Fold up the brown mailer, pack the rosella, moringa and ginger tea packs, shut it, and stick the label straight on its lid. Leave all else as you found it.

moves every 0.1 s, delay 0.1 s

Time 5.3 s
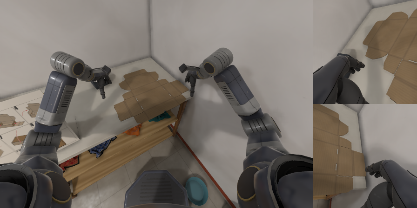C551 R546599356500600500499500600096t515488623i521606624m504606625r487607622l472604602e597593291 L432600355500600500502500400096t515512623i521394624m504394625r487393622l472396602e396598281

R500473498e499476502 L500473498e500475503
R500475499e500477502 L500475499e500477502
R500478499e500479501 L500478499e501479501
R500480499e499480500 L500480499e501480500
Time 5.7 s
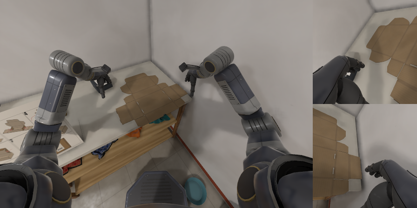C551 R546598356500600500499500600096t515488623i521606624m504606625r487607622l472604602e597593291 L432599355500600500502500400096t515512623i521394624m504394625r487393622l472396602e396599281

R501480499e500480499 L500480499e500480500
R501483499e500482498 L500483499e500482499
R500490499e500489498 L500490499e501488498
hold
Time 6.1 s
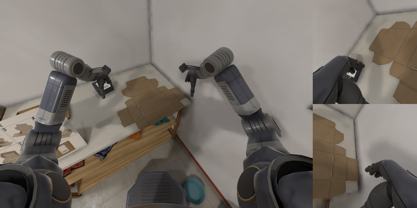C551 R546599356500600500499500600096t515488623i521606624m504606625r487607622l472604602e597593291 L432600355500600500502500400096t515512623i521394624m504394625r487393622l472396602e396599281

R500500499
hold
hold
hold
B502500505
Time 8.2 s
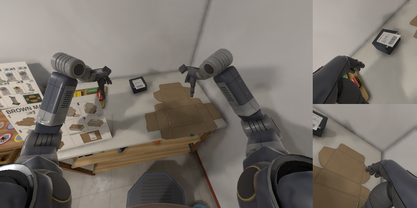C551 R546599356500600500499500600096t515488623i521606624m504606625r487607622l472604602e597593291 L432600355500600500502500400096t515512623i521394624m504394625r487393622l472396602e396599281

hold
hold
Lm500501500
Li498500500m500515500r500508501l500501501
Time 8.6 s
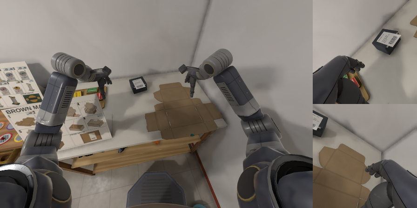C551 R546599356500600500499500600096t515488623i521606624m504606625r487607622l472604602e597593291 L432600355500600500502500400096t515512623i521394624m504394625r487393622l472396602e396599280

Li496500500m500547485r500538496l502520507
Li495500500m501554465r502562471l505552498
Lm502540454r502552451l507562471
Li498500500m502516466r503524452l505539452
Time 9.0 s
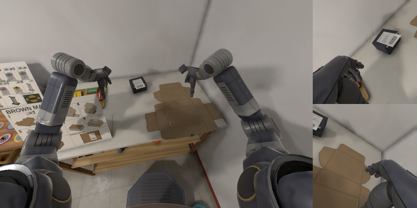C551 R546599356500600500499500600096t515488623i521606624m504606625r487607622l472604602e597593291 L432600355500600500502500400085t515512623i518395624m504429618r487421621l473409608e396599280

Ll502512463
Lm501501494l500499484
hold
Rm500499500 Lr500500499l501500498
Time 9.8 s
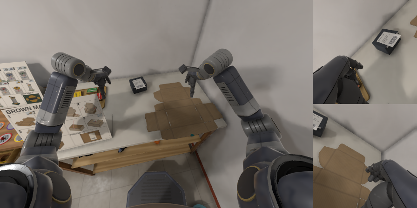C551 R546599356500600500499500600085t515488623i518605624m504571618r487579621l473591608e597593291 L432600355500600500502500400072t515512623i515394624m507456574r490460566l478461560e396599280

Ri498500500m502484466r503476452l505461452
Rl502488464
Rm501499494l500501484
Rr500500498
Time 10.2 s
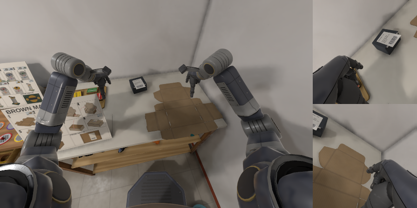C551 R546599356500600500499500600072t515488623i515605624m506544576r490540568l479538563e597593291 L432600355500600500502500400072t515512623i515394624m507456574r490460566l478461559e396599280

R506504502501499500500t500508501i500492501r500500499l500501497 L508503500t500492502i500508502
R517511508501496499500t500512501i500489501 L523509501501500501500t500488502i500511502
R528517513502494499500t500513501i500488501 L537515502502501501500t500488501i500512501
R534521516503493498500t500510497i500487491 L545518503503501502500t500490498i500511494
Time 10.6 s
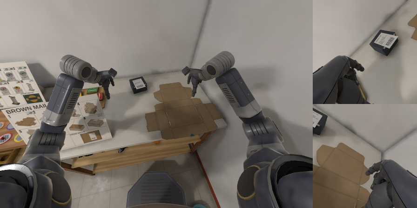C551 R551603359501600501495499600057t515497624i515596625m507544574r490540566l478539560e599595288 L439603356499600501502501400058t515503625i515404626m507456574r490460566l478461559e399600282

R536523517503492498500t500511491i500486486 L548519504502501502500t500491493i500510490e519506513
R536523517503492498500t500513483i500490484 L549520504502501501500t500490487i501511483e520504514
R536524517504492498500t501515493i500495502m500500499r500500499l501500499 L548520503503501501500t501488489i500506496
R536524517504492498500t499500497i500499497m499500500r499500500l501500500 L547520503503501501500t501485497i501512498m500500498r500500498l501499498
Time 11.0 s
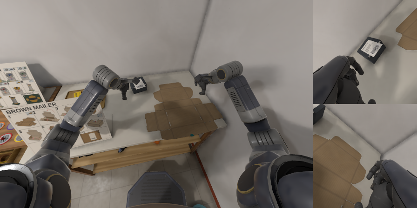C551 R565612366503600504484496599035t516511615i516580611m507544574r490540566l478540560e602600280 L457611357497600503500503400038t516491618i516418615m507456574r490460566l478461559e406603287

R535524518504492498500t499501499i500497498r499500500e504504490 L547520503502501502500t500498495i500501496m499500500r499500500l501500500
R534526518503493498500t500511495i502487492m500500498r500500498l500500498 L548520504503501502500t499496496i500505497m499500500r500500499
R531528518503494498500t500499497i500501497m500500501r501500500l500499500 L547522505t500487494i501511496m500500498r500500498l500500498
R525532518502495498500t501503498i501498497m500499500 L544526505502500501500t500503500i500499499m500500501r500500501l500500501e527501512
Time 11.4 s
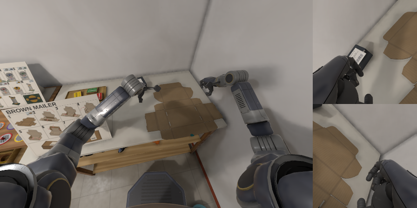C551 R582625375505599510471492596021t515522610i517571608m506544573r490540565l479540558e603603275 L481622360494600508498508400024t516480610i516426610m506456573r490460565l479461559e418605293

R519535518502497498500t500494498i499508500m500500501r500500501l500500501 L535532508502500501500t500507498i499493497l500500501
R513539518501499498500 L522540512501500501500
R507540516500500498500m500500501 L508546513500499501500t500504498
R503539515500501498500i500501500 L497548515499498501500e506509494
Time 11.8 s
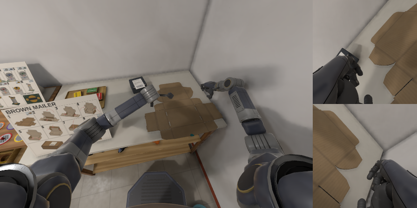C551 R591642384507599511468492594029t515517608i516578608m506544574r490540566l479539559e600605277 L494637364492599509498509400029t516484607i516423607m506456574r490460566l479461559e429607296

R500533512500501498500 L491543514499498500500e503507495
R499526508 L492534509e502506495
R500519504500501499500 L495525505500499500500
R500515500 L497518501
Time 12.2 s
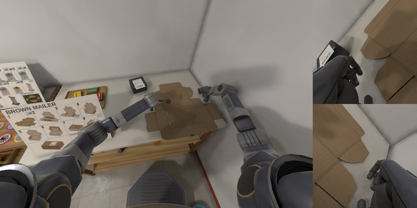C551 R592656388509599510468493595030t516516607i516578608m506543575r490540566l478539559e596606281 L492655369491599507501507400030t516484607i516422607m506456574r490460566l479461559e431610293

R499510499 L499512499
hold
hold
Rt501499500
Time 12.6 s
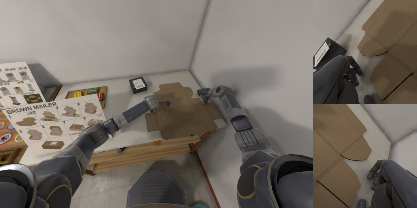C550 R592659389510599511469493595030t515516607i516578608m506543575r490540566l478539559e594607283 L492659370491599507501507400030t515484607i516422607m506456574r490460566l479461559e432612293

hold
R498502497t501499500 L500502499500500500500t501501500
R496501493 L504502497
R495500491t502498500 L507501495
R495500490 L509500493
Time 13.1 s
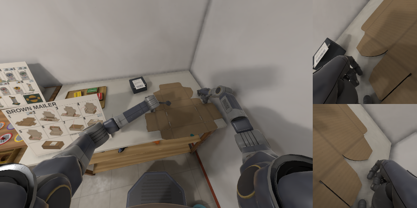C551 R591659388510599510469493595030t515516607i516578608m506543575r490540566l478539559e594608281 L493659370491599507501507400029t514484607i516422607m506456574r490460566l479461559e433612293

R489499489t502498500e503505491 L501499493500501500500t502502501
R480500488500501500500e501507491 L485499493t502502501
R472500488t502499500e497509492 L472500493500501500500
R467500487500502500500 L468500492
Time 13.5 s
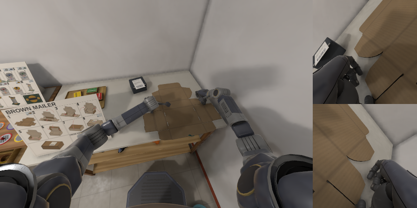C551 R586658384510599511469493595031t515515607i516578608m506543575r490540566l478539559e595610277 L492658367491599507500507400031t517485607i516422607m506456574r490460566l479461559e431613291

R467500487 L467500493501501500500
R468500488500502501500 L468500493501502500500e477505483
R469500488 L469501493500502500500t499501500
R470500488500501500500 L469501493
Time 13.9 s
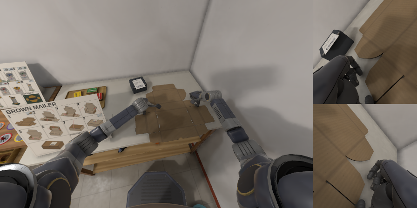C551 R574658380510599510472493596031t516515607i516578608m506543575r490540566l478539559e592615274 L479658364492599508498508400031t517485607i516422607m506456574r490460566l479461559e421616284

R477499493499497501500 L475499496500504500500
R488497499498490503500 L486497501499511498500t499500500
R497495504498485504500 L495494505499515497500t499500500
R500494504498483504500t499500500 L498493505500516498500
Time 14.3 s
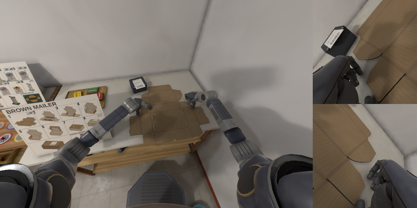C551 R564658377506599509463494593031t517515607i516578608m506543575r490540566l478539559e591616274 L469658364494600507487507401031t516485607i516422607m506456574r490460566l479461559e414617278

R499493503499483504500e507485514 L500493504500516498500t500499500e487488504
R498493502499483503500t499501500 L501494503499516498500e487487506
R497493502499482502500 L501494502499516498500e489487506
R497493502499482502500 L501494502499516498500
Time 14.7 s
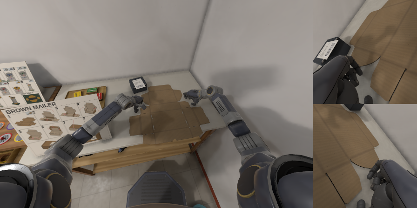C551 R564656379500600508443494582031t516515607i516578608m506543575r490540566l478539559e594610279 L469655366498600507466506406030t516485607i516422607m506456574r490460566l479461559e408612279

R497493502499482502500 L501494502499516498500
R497494501498483502500 L502494502500516498500
R497495500499487501500 L501495501500512498500
R498497500500493500500
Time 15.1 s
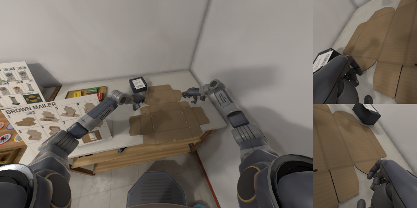C551 R562653380495600504422493562030t516516607i516578608m506543575r490540566l478539559e592604286 L470653367503600506442507419030t516484607i516422607m506456574r490460566l479461559e405607281

R499499499500498500500 L500499499
hold
hold
hold
R500499499
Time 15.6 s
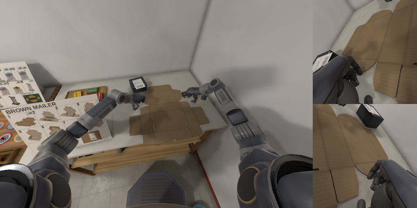C551 R562653380494600504420493559030t516516607i516578608m506543575r490540566l478539559e591603288 L470653367504600506441507420030t516484607i516422607m506456574r490460566l479461559e405607282

R500498498 L500499498
hold
hold
hold
R498506498 L500506497
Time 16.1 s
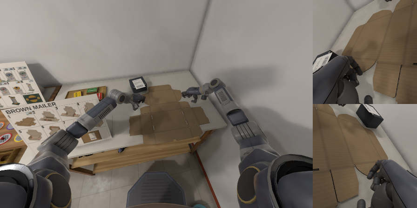C551 R562652380494600504420493560030t516516607i516578608m506543575r490540566l478539559e592603288 L470652367504600506441507420030t516484607i516422607m506456574r490460566l479461559e405607282

R497512497 L501512496
R497514497500499500500 L502514496
R496513498 L503513496e502503499
R494508498 L504509498500499500500
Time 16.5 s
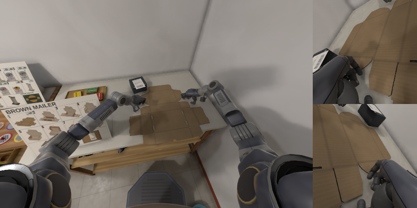C551 R561656379494600504420493559030t516516607i516578608m506543575r490540566l478539559e590605288 L471656366504600506441507420030t516484607i516422607m506456574r490460566l479461559e405609280

R493503498 L505503500
R492503498t500499500 L508503500
R492502498 L507502501
R495498498t501499500 L505498500500500499500
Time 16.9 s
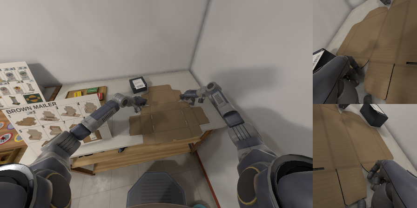C550 R559658380494600504419493559030t515516607i516578608m506543575r490540566l478539559e589606288 L473658366504600506441507419030t515484607i516422607m506456574r490460566l479461559e407609282

R496493498501500501500t503500500 L504493500501500498500t502500500
R496485498503500504500 L504485500504500496500t503500499
R494479497505500508500t504501500 L505478498508500494500t504499499
R491475496507500511500t505502499e504506490 L509475497511500492500
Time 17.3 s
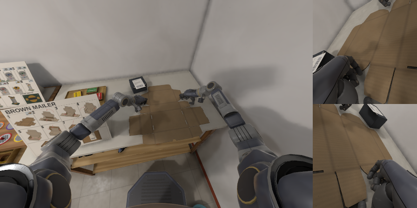C551 R558656379493600506419491559032t513514608i516578608m506543575r490540566l478539559e590606286 L474656366506600508441509420032t513486608i516422607m506456574r490460566l479461559e406609280

R487475495508500512500e503508488 L513475498512500492500
R481477495505500509500t506502499 L518477500508500494500t505498499
R476482495502500504500t506502499 L523481502t506498499
R472487495t506501499 L527486504
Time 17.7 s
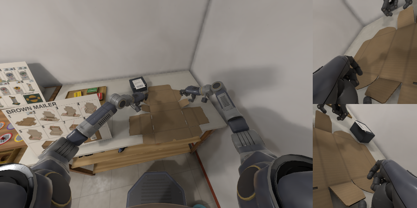C550 R554645379479596516422473557030t514515607i516578608m506543575r490540566l478539559e592609283 L478645367515596522443527422031t513485607i516422607m506456574r490460566l479461559e405612277

R471493494 L528492504
R471499494t504499500 L529498504t504502500e514496517
R471504494499500500500t502498501 L529503503
R473512494t501497501 L527512502499500500500t502504501
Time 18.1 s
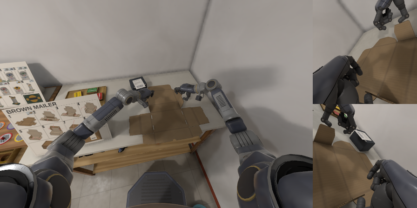C550 R542640377478596516422473557027t519519606i516578608m506543575r490540566l478539559e591610282 L490639369516596522443527422027t518481606i516422607m506456574r490460566l479461559e410610284

R476520494500500499500t499495501 L523520502499500501500t500505501
R481523495e492507498 L518522502
R486524496500500500500t498498500 L513525501t498502500
R492524497499500499500 L508525500499499501500
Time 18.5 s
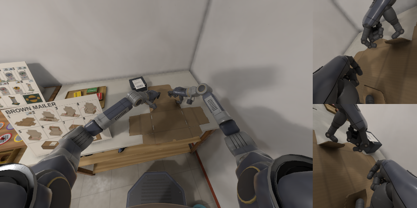C551 R532647375479597515422474557031t519515607i516578608m506543575r490540566l478539559e587613281 L500647370515597521443525422031t519485607i516422607m506456574r490460566l479461559e418611287

R495520498498500497500t498499500 L504519500498499501500t498501499
R500498500500500499500t498499500 L499497499t498500499
R505474500 L494475498501500499500
R510462500 L489462498e486488505
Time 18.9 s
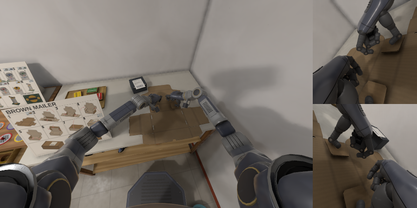C551 R530654375481597514421477557032t517514607i516578608m506543575r490540566l478539559e585615282 L502653370514597519443523421031t517486607i516422607m506456574r490460566l479461559e421612288

R513460500499500499500t500501500 L486461495499500501500
R518465494498500498500e516484504 L484465488497500502500t500499500
R522473486498500497500 L484473479497500502500
R525486473498500498500 L484485467498500502500
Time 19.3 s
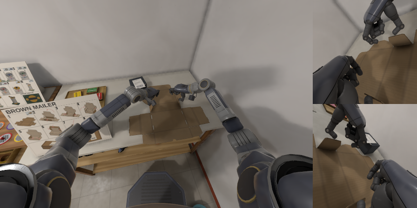C551 R536638374482598513421478557031t516515607i516578608m506543575r490540566l478539559e591609283 L496638368513598518443522421031t516485607i516422607m506456574r490460566l479461559e414607289

R527497463499500498500 L486498456498501502500
R528502459499500498500 L486503452498501501500e484514470
R528503459498500498500 L486504452498500501500e485513468
R527504459 L486505452498500502500e488514466
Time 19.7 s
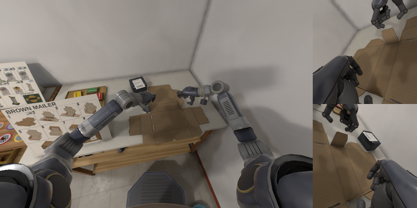C551 R546634362485598512421481558031t516515607i516578608m506543575r490540566l478539559e597613271 L490634353511598516442519421030t516484607i516422607m506456574r490460566l479461559e407612278

R527505459498499499500 L487505452498500502500e491514464
R527508460498499498500 L487508453497500502500e492513461
R526512461498499497500 L487513454497500502500e493510459
R523521464497500497500 L489521459496500502500e493507460
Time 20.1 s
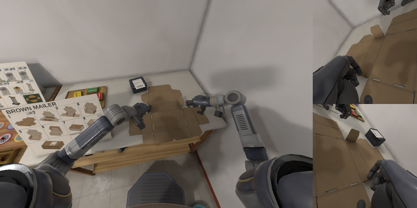C551 R560637342488599509420484558031t516515607i516578608m506543575r490540566l478539559e598619254 L483637330509599513442516420030t516484607i516422607m506456574r490460566l479461559e402618262

R519529469497500496500 L492529465496500502500e493503465
R513531477497499496500 L494532473496501503500e494500474
R509528484497499497500 L496529481496501503500e496499483
R505518492498500498500 L498518490e498498492
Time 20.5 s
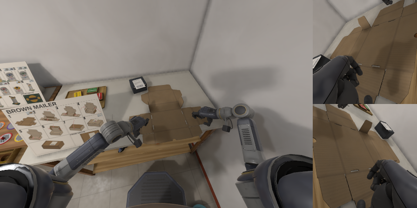C550 R568648329493600506419490559031t516515607i516578608m506543575r490540566l478539559e592625242 L479648315505600508441510420030t516484607i516422607m506456574r490460566l479461559e399620246

R501506497 L500506496e499499498
hold
hold
R499505500 L500505500
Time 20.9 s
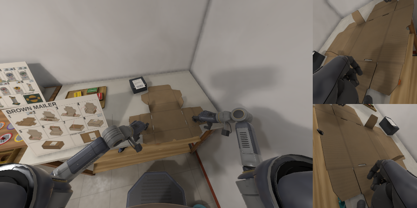C551 R570653327494600504419493559031t516515607i516578608m506543575r490540566l478539559e590626240 L479653313504600506441507420030t516484607i516422607m506456574r490460566l479461559e398619244

R497511500 L501512500
R496513500e497502498 L501514500
R497512499 L502512500500499500500
R495508498 L504509500
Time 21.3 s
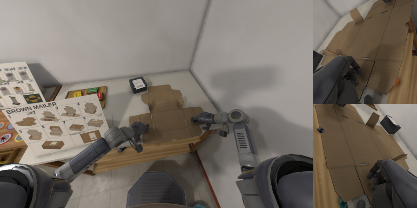C551 R569657327494600504419493559031t516515607i516578608m506543575r490540566l478539559e589627239 L479657313504600506441507420030t516484607i516422607m506456574r490460566l479461559e399620243

R493503498 L506504501
R492503499 L507503501t501501500
R492502499t501500500 L507502501
R494498499 L504498501500500499500t502501500
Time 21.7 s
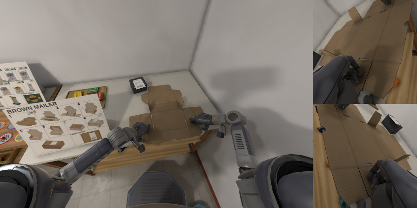C550 R567659328495600504420493559031t515515607i516578608m506543575r490540566l478539559e587628239 L481659314504600506442507419030t514484607i516422607m506456574r490460566l479461559e401622245

R495493499500500502500t503501500 L503493500501500498500t503501500
R495485498503500504500 L503485499504500496500
R494479497505500507500t504502499 L505479498508500494500t504499499
R491476496507500511500 L508476498511500493500
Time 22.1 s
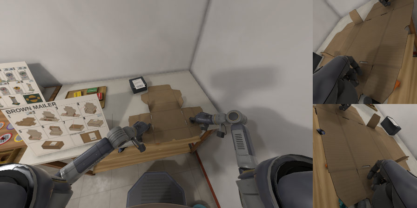C551 R566656327493600506420491559032t513514608i516578608m506543575r490540566l478539559e587628238 L482656314506600508442509419032t514486608i516422607m506456574r490460566l479461559e401621244

R487475496508500513500t505502498 L512475499511500491500t505498499
R481477495506499509500 L518476501508500493500
R476482495t506502499e493503498 L523480503t506498499
R473487496t506501499e494503499 L527486504
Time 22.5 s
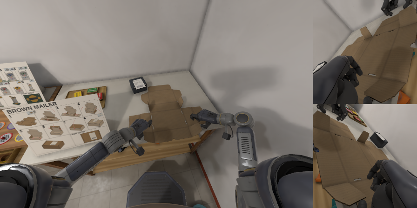C550 R562645327479596516422474557030t514516607i516578608m506543575r490540566l478539559e583630237 L486645315515596522443527422031t513485607i516422607m506456574r490460566l479461559e401621241

R472492496t506499500e489505499 L528491505t506499499
R471497496e484507498 L529498505t505501500e542522505
R471503495t503496501e480508497 L529504504
R473511494499501500500 L526512503499500501500t501504501
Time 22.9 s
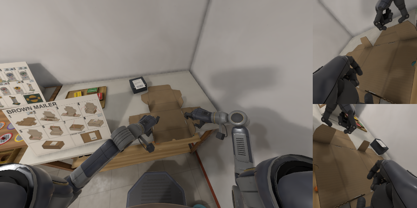C550 R550640325478596516422473556027t519519606i516578608m506543575r490540566l478539559e580631236 L498640317517596522443527422027t519481606i516422607m506456574r490460566l479461559e416630245

R476519495499501499500t500495501 L523518503t499504501
R481522496t499497500 L518522502
R486524497t498498500e476505491 L513525502500499500500t498502500
R491524498499500499500t497499500e509497489 L507525501499499501500t498501500
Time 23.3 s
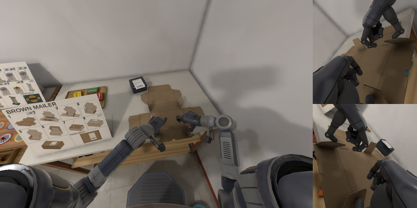C551 R541646323479597515422475557031t520515607i516578608m506543575r490540566l478539559e566635234 L507646318515597520443525422030t519485607i516422607m506456574r490460566l479461559e427634243

R497520498498500497500t497500499e520494492 L505520500498500502500t498501500
R502497499500500499500e512497501 L500498500500500501500t498501500
R505473500502500502500e510498508 L495475499502500499500t498500500
R508464500501500501500t499500499 L491466498501500499500
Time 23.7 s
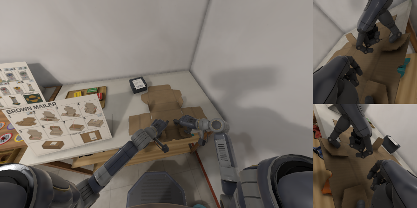C550 R538653323481597514422477557031t516515607i516578608m506543575r490540566l478539559e570634231 L509653318513597519443523421032t517486607i516422607m506456574r490460566l479461559e429635242

R511465501499500499500 L489468497499500500500e518503496
R507467505497500496500e546482527 L485471498498499501500t500499500e509501507
R496467514494500492500t501500500 L478472501497498502500e492497521
R482475523492500489500 L470478505497495502500e486496521
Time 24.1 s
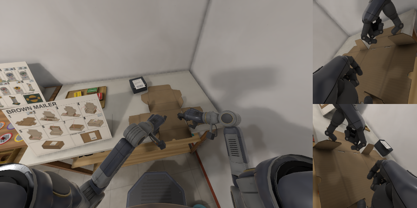C550 R542638324483598512421479558031t515515607i516578608m506543575r490540566l478539559e584629239 L505640318513597518444523421031t515485607i516422607m506456574r490460566l479461559e434636243

R468491530492500489500 L460490511497491502500e492498504
R464509531494500491500 L454500514497489501500
R471527527498500495500 L453503515497489501500
R478540523500500498500 L456506516497489502500
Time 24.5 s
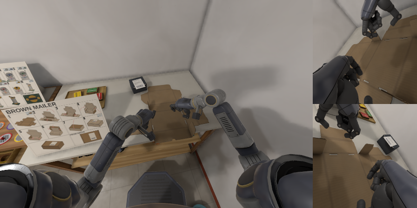C551 R532633336499600500419499559031t516515607i516578608m506543575r490540566l478539559e595617266 L488634322509598515453518414031t515485607i516422607m506456574r490460566l479461559e431635244

R482544520 L458510518497489502500
R486541515 L459514520498490501500
R492535507 L462519523498490501500
R497528501 L465522524497491502500e485496507
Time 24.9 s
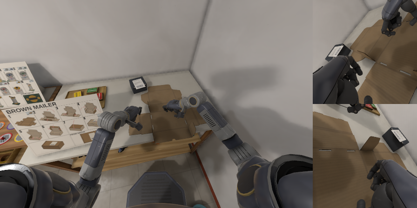C551 R524650346501600499419501559031t516515607i516578608m506543575r490540566l478539559e589619271 L469639331505599512467513407031t515485607i516422607m506456574r490460566l479461559e430635243

R500522499 L466523524497491501500e482495510
R500515499 L468523523498491501500
R500509498t499500500 L473520521498493501500
L482515516499495501500
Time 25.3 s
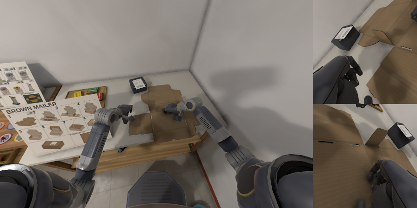C550 R524658347500600500419500559030t516516607i516578607m506543575r490540566l478539559e587621270 L455649342502600508480508402031t515485607i516422607m506456574r490460566l479461559e424633246

R500509499 L492507508
hold
L500500500
L500500500
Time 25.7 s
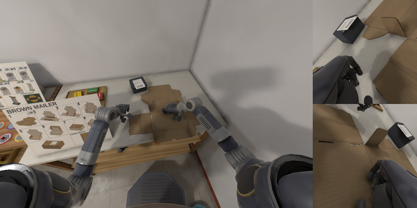C550 R524658347501600500419500559030t516516607i516578607m506543575r490540566l478539559e587621270 L450653346501600507484507401031t515485607i516422607m506456574r490460566l479461559e422632249

L501503500
L502508501
L502512502
Ri500500501 L502514502
